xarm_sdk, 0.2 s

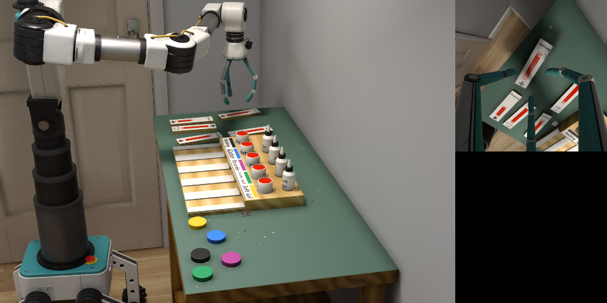R 615 161 76, 0 0 -100, 30 -95 0, 74, tips 0 -43 199, 38 22 200, -38 22 199. Base. Camera 406 -1878 842, 8 90 -43, 100 -9 -1
arm.set_servo_cartesian([614.5, 160.5, 75.5, 179.8, 0.1, 17.7])
arm.set_gripper_position(360)
arm.move_thumb(0.0, -43.5, 199.5)
arm.move_index(37.6, 21.6, 199.8)
arm.move_middle(-37.6, 22.1, 199.4)
base.move(0.0, 0.0, 0.0)

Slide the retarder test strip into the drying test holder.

arm.set_servo_cartesian([614.3, 159.7, 75.7, 179.9, 0.1, 17.7])
arm.set_gripper_position(362)
arm.move_thumb(0.0, -43.3, 199.5)
arm.move_index(37.3, 22.1, 199.9)
arm.move_middle(-37.7, 21.5, 200.1)
base.move(-4.6, 12.0, 0.0)
